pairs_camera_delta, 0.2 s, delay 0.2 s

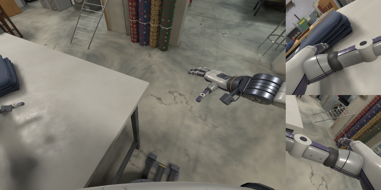R 257 -29 577, -14 37 92, -43 -86 28, 96, tips 122 1 32, 26 132 109, 4 139 114, -16 133 108, -36 119 90. L -639 94 592, -23 39 89, 64 75 -16, 96, tips 122 -2 32, 25 -133 108, 7 -135 117, -15 -134 108, -35 -118 91. Base. Head -3 52. Camera 516, 0 -62 -78

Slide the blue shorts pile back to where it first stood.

R: thumb thumb_x=+0 thumb_y=+0 thumb_z=-1 index index_x=+0 index_y=+0 index_z=+0 middle middle_x=+0 middle_y=+0 middle_z=+0 ring ring_x=+0 ring_y=+0 ring_z=+0 little little_x=+0 little_y=-1 little_z=+1 | L: position x=-8 y=+10 z=-7 rotation rx=-0.2 ry=-0.7 rz=-0.9 thumb thumb_x=+0 thumb_y=+1 thumb_z=+0 index index_x=+0 index_y=+0 index_z=-1 middle middle_x=+0 middle_y=+1 middle_z=+0 ring ring_x=+0 ring_y=+1 ring_z=+1 little little_x=+0 little_y=-1 little_z=+1 | base forward=+0 left=+0 turn_left=-1.0
